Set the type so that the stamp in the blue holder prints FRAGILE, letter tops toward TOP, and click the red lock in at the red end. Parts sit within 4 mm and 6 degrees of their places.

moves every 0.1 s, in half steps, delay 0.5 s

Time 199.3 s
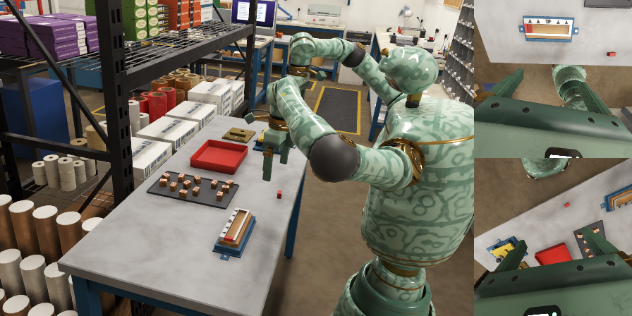C526 R553606563500600499454499411110e608563609 L533623484499600500546500589110e551578414

hold
B501501502
B504503509
L500500498 B507506518
R498500498 B511510527
L498500498 B514513535
B517516542
B519518548
B520519553
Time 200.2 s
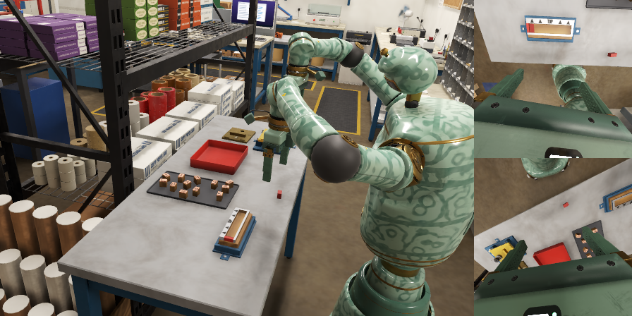C526 R550606560500600499457499410110e604563607 L532623480499600500544500590110e552578411

B522521558
B523522560
B524523561
B524523562
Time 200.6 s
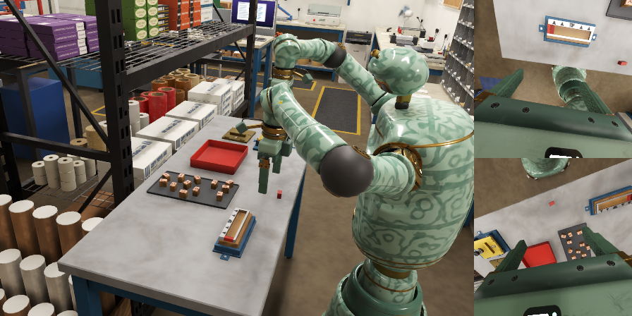C526 R537606546500600499466499406110e589563601 L527623465499600500534500594110e554578401

B523522559
B522521557
B521520553
B519518547
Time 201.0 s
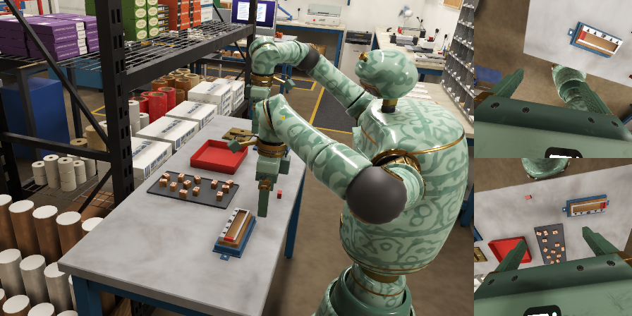C526 R519606521500600499483499401110e561563584 L524623439499600500517500599110e561578381

B516515541
B513512534
B511509526
B507506517
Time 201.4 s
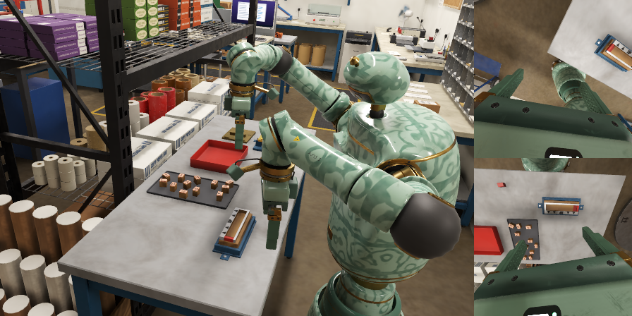C526 R505606489500600499503499400110e530563556 L525623410499600500497500600110e575578358

B503503509
hold
hold
hold
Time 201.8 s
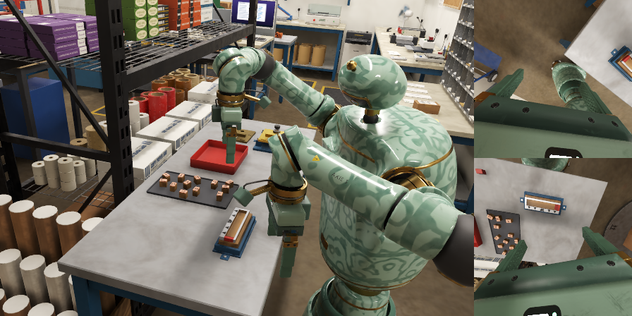C526 R500606472500600499513499401110e520563543 L528623396499600500487500599110e582578350

hold
hold
hold
R498508516500512500500
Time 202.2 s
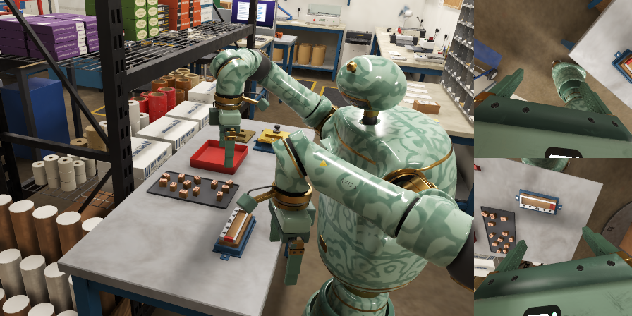C526 R499606469500600499515499401110e516563538 L529623393499600500485500599110e585578347

R491522533500528500460
R484536552500544500460
R481546570500558500460
R477552582500568500462
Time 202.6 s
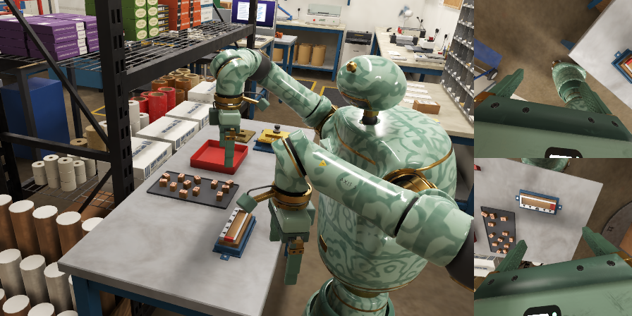C526 R499606469500600499515499401110e516563538 L529623393499600500485500599110e585578347

R477554585500572500500
R474558587502574500500
R475558585502574500500
R475558585500574500500
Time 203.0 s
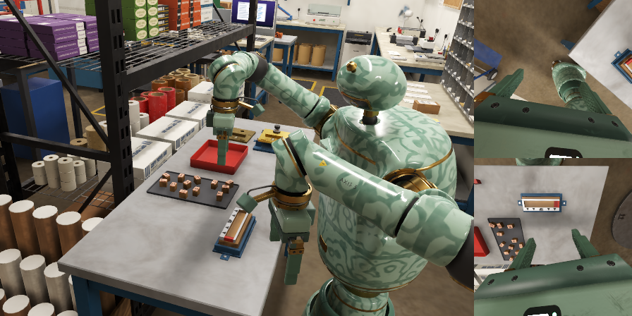C526 R496613479500600499484499401069e514568549 L529623392499600500485500599110e585578347

R474558587500574500500
R476558587502574500500
R477556585502574500500
R474558587502574500500
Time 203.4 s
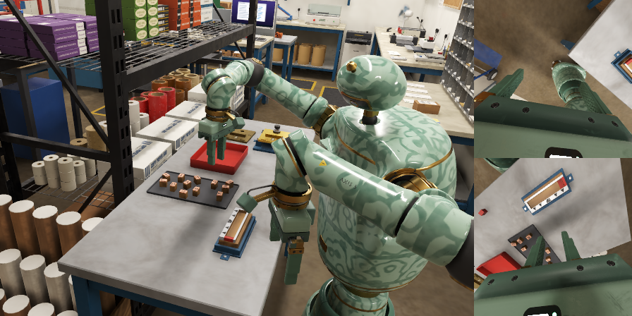C526 R490626498500600499434500425034e514576566 L529623393499600500485500599110e585578347

R475558585500572500500
R474558587500574500500
R474558587502576500500
R475556585502574502500
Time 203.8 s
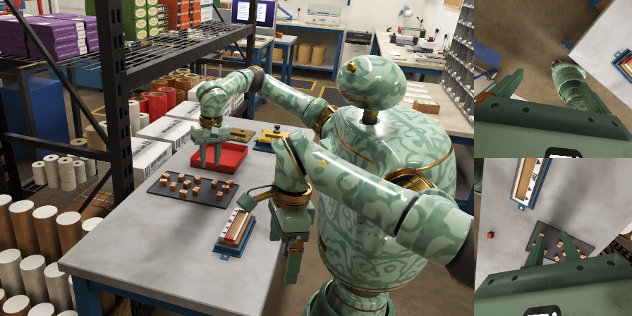C526 R484639517500600500404500472034e518586581 L529623393499600500485500599110e585578347

R475556585502574502500
R477550583502570500500
R478544580502566500500
R482538562500554502500
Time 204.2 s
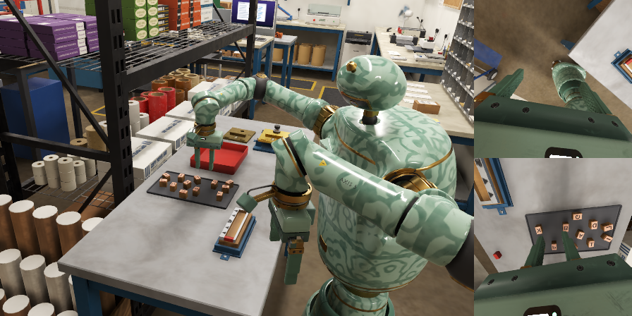C526 R479650533501600499402501521034e523593589 L529623393499600500485500599110e585578347

R487536545500538502500
R492528523502520500500
R499518506
R502508498
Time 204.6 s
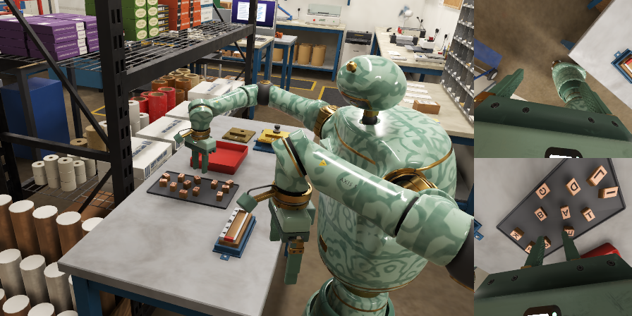C526 R473662552501600500428501569034e529601597 L529623393499600500485500599110e585578347

hold
hold
hold
hold
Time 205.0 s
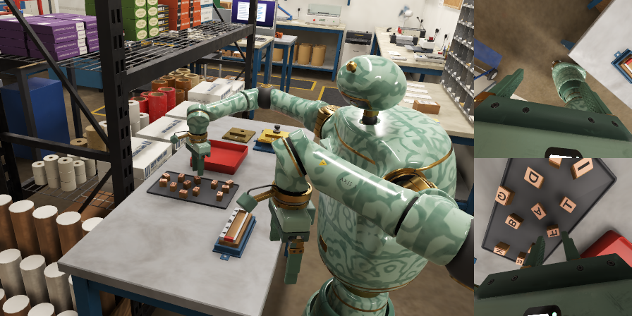C526 R471670560500600500447500585034e531605599 L529623393499600500485500599110e585578347

R500498500
R498504500498500502500
R496514499
R496522499498502502500
R498526498
R500522500
R500512500
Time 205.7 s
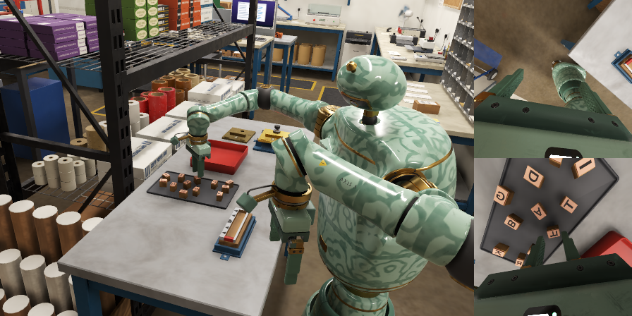C526 R471670560500600500447500585034e531605599 L529623393499600500485500599110e585578347

R500506500500500500466
hold
hold
hold
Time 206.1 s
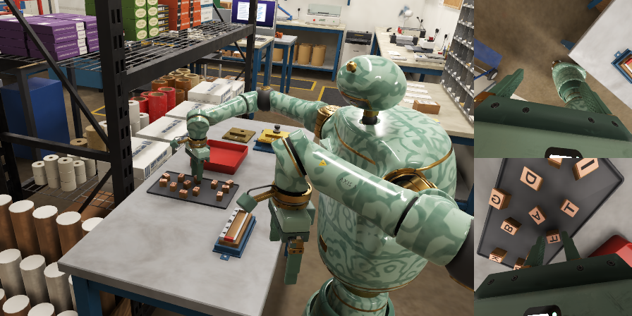C526 R470675560499600499447501585034e531607598 L529623393499600500485500599110e585578347

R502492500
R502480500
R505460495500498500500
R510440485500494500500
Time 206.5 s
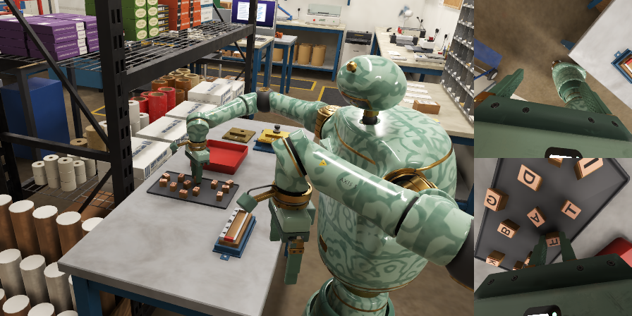C526 R470676560499600499447501585025e531608598 L529623393499600500485500599110e585578347

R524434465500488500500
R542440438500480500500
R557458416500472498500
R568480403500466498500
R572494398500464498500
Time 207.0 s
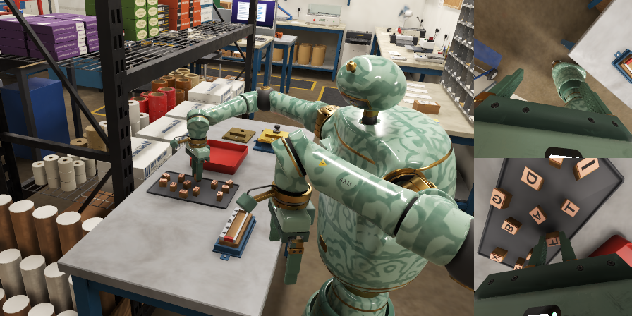C526 R471670559499600499446501584026e532605599 L529623393499600500485500599110e585578347

R573500396498464500500e467492467
R573500396498466500500
R575500394498464500500
R570500398498464498500
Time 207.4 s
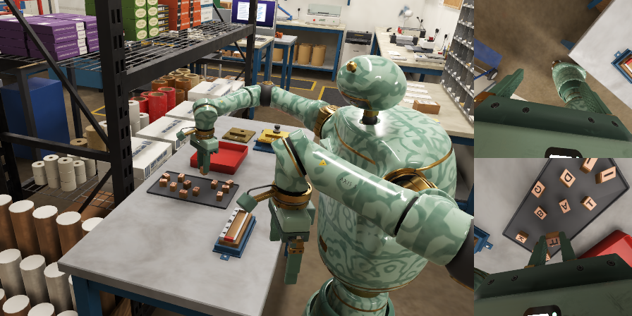C526 R479660547499600499435500576025e531601598 L529623393499600500485500599110e585578347

R568500401498466498500
R562502412498470500500
R549506431498478500500
R531512456498486500500
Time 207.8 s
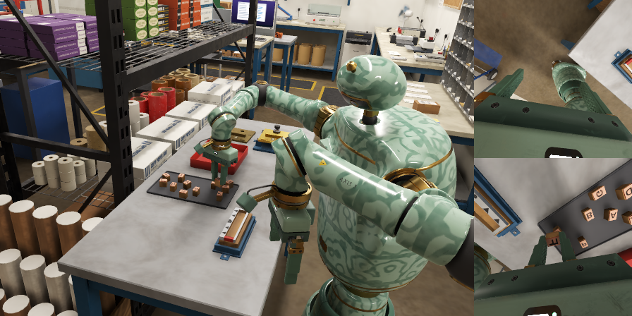C526 R496659522499600500416499554025e521600588 L529623393499600500485500599110e585578347

R513522482
R505522497
R502510500500500500500
hold
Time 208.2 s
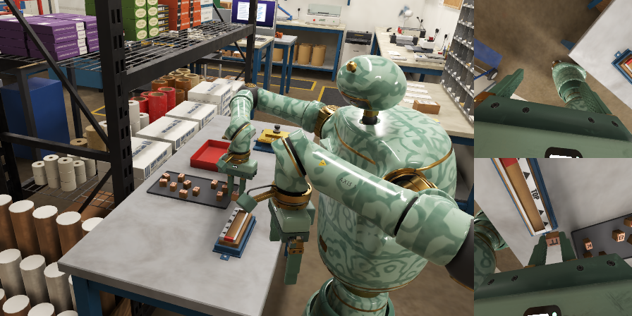C526 R508659504499600499406500534025e513600577 L529623393499600500485500599110e585578347

hold
R500500500
R500502500
R502506502
